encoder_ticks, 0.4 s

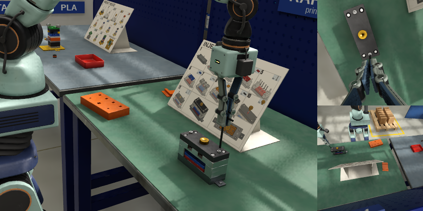R joints 39 34 -1 88 1 58 -127, 449 -352 189, 1 0 -100, 100 -6 1, 4. Torso joints 433. Base. Camera -150 -927 548, 52 76 -39, 84 -54 8
2494,2433,2034,3049,2059,2703,602,4,433,0,0,2048

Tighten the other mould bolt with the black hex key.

2505,2451,2039,3040,2068,2707,591,0,433,0,0,2048
